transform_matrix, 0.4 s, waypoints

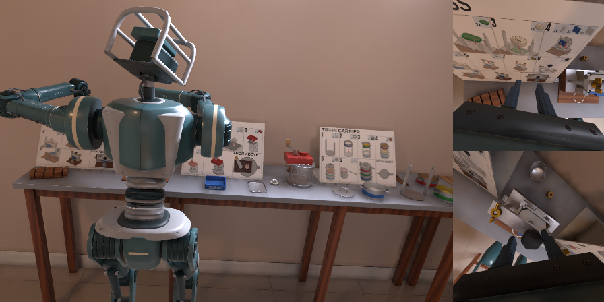R 500 104 204, 0 0 -100, 75 -66 0, 51. L 498 378 235, 34 -5 -94, -18 -98 -1, 30. Base. Camera -964 -204 690, 93 -6 -35, -3 -100 8
right matrix: 0.659 0.752 -0.002 0.500 0.752 -0.659 -0.004 0.104 -0.005 0.002 -1.000 0.204; gripper: 0.051
left matrix: 0.923 -0.178 0.341 0.498 -0.170 -0.984 -0.054 0.378 0.345 -0.008 -0.939 0.235; gripper: 0.030
base: 0.000 0.000 0.000

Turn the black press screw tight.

right matrix: 0.663 0.749 -0.012 0.459 0.749 -0.663 -0.004 0.095 -0.011 -0.006 -1.000 0.204; gripper: 0.050
left matrix: 0.924 -0.183 0.336 0.497 -0.174 -0.983 -0.055 0.379 0.341 -0.008 -0.940 0.235
